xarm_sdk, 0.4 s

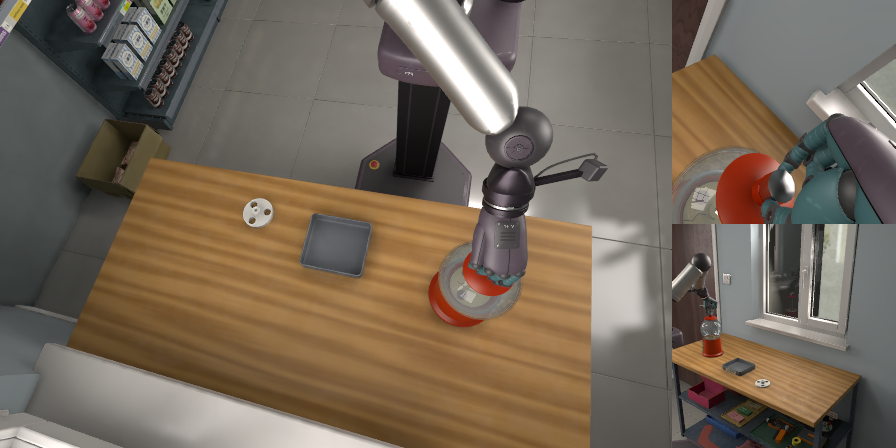R 552 175 318, 0 -1 -100, 98 19 0, 12, tips 16 28 124, 15 67 125, 6 44 65, -10 41 57, -22 41 52. Base. Camera 735 27 939, -31 -20 -93, -23 96 -14
arm.set_servo_cartesian([552.0, 174.5, 318.3, 180.0, 0.4, 100.9])
arm.set_gripper_position(111)
arm.move_thumb(16.5, 28.2, 123.5)
arm.move_index(15.3, 67.3, 124.9)
arm.move_middle(6.1, 44.0, 64.5)
arm.move_ring(-9.6, 41.0, 57.4)
arm.move_little(-21.7, 40.9, 52.2)
base.move(0.0, 0.0, 0.0)

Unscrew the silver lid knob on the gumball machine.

arm.set_servo_cartesian([552.4, 175.2, 318.5, 180.1, 0.0, 61.5])
arm.set_gripper_position(214)
arm.move_thumb(15.2, 19.6, 123.6)
arm.move_index(15.3, 74.9, 125.0)
arm.move_middle(6.1, 43.8, 70.1)
arm.move_ring(-9.6, 40.8, 60.0)
arm.move_little(-21.7, 40.8, 55.3)
base.move(-0.1, 0.0, 0.0)
